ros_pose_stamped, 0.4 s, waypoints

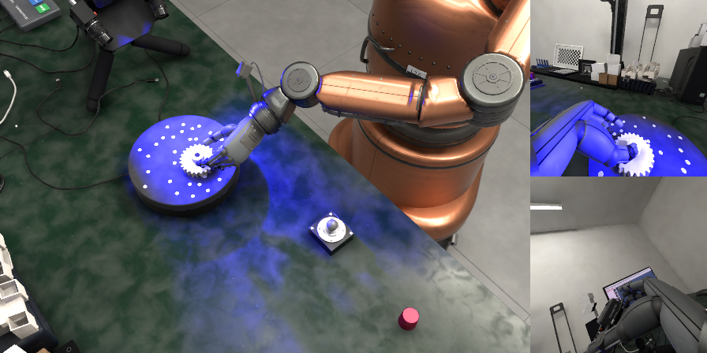R 407 -305 306, 89 45 9, 38 -83 42, 81, tips 13 -10 103, 18 89 104, 3 90 105, -11 90 102. L 692 -17 102, 51 -63 -58, -78 -62 -1, 21, tips 13 -16 104, 13 -62 105, 5 -36 62, -8 -34 55. Camera 955 530 900, -33 -45 -83, -78 62 -3
right_pose: {position: {x: 0.4066, y: -0.3054, z: 0.3063}, orientation: {x: -0.605, y: -0.294, z: -0.739, w: 0.015}}
right_gripper: {position: 0.0806}
right_thumb: {thumb_x: 0.0125, thumb_y: -0.0103, thumb_z: 0.1033}
right_index: {index_x: 0.0178, index_y: 0.0890, index_z: 0.1043}
right_middle: {middle_x: 0.0033, middle_y: 0.0896, middle_z: 0.1053}
right_ring: {ring_x: -0.0106, ring_y: 0.0899, ring_z: 0.1022}
left_pose: {position: {x: 0.6924, y: -0.0173, z: 0.1018}, orientation: {x: 0.799, y: -0.390, z: 0.413, w: 0.195}}
left_gripper: {position: 0.0207}
left_thumb: {thumb_x: 0.0129, thumb_y: -0.0161, thumb_z: 0.1039}
left_index: {index_x: 0.0129, index_y: -0.0623, index_z: 0.1050}
left_middle: {middle_x: 0.0051, middle_y: -0.0364, middle_z: 0.0620}
left_ring: {ring_x: -0.0085, ring_y: -0.0338, ring_z: 0.0552}

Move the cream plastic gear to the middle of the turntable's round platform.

right_pose: {position: {x: 0.4067, y: -0.3055, z: 0.3061}, orientation: {x: -0.606, y: -0.294, z: -0.739, w: 0.015}}
left_pose: {position: {x: 0.6967, y: -0.0330, z: 0.0786}, orientation: {x: 0.796, y: -0.397, z: 0.412, w: 0.198}}
left_gripper: {position: 0.0234}
left_thumb: {thumb_x: 0.0129, thumb_y: -0.0141, thumb_z: 0.1039}
left_index: {index_x: 0.0129, index_y: -0.0643, index_z: 0.1050}
left_middle: {middle_x: 0.0051, middle_y: -0.0364, middle_z: 0.0630}
left_ring: {ring_x: -0.0085, ring_y: -0.0338, ring_z: 0.0562}
